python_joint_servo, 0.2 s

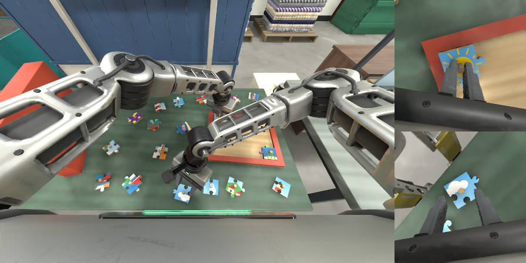R joints 75 14 -113 115 -99 55 -44, 195 40 63, -33 24 -91, 59 81 0, 44. L joints 81 -14 -117 46 -85 55 30, 516 -107 53, 17 -11 -98, -54 -84 0, 10. Torso joints 475. Base. Head 0 57. Camera 110 0 534, 55 0 -84, 0 -100 0
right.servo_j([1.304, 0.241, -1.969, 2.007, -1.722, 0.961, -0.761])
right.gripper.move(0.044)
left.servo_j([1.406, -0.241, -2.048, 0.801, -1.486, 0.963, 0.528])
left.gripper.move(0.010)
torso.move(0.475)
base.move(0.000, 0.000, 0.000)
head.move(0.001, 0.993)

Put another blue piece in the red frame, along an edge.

left.servo_j([1.394, -0.242, -2.054, 0.793, -1.491, 0.955, 0.523])
left.gripper.move(0.000)
